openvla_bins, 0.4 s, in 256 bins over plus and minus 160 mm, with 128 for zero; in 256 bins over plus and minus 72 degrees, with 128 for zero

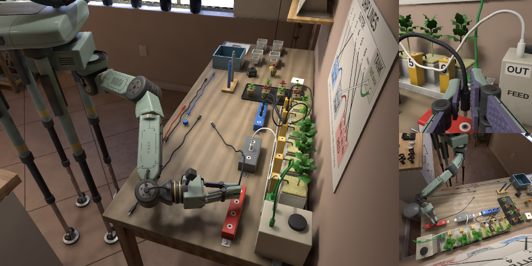R 100 163 800, 100 -3 9, 9 61 -79, 10. Base. Camera 724, -1 -78 -63

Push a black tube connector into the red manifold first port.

128 138 136 128 128 128 0 128 128 128
